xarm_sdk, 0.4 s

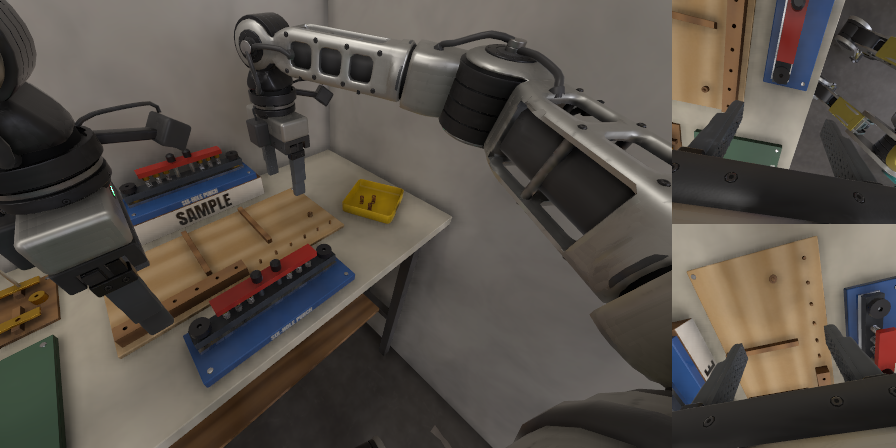R 547 -95 124, 0 0 -100, -94 -33 0, 80. L 332 93 163, 1 0 -100, -94 -33 -1, 80. Base. Camera 118 -30 386, 70 -27 -67, -36 -93 0
right.set_servo_cartesian([546.8, -95.1, 124.2, -180.0, 0.0, -70.6])
right.set_gripper_position(621)
left.set_servo_cartesian([331.8, 93.0, 162.7, -179.6, -0.4, -70.7])
left.set_gripper_position(618)
base.move(0.0, 0.0, 0.0)

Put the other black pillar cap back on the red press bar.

right.set_servo_cartesian([547.0, -95.4, 124.0, -180.0, 0.0, -70.7])
left.set_servo_cartesian([330.2, 96.4, 164.0, -180.1, 0.0, -70.7])
base.move(-0.2, 0.0, 0.0)
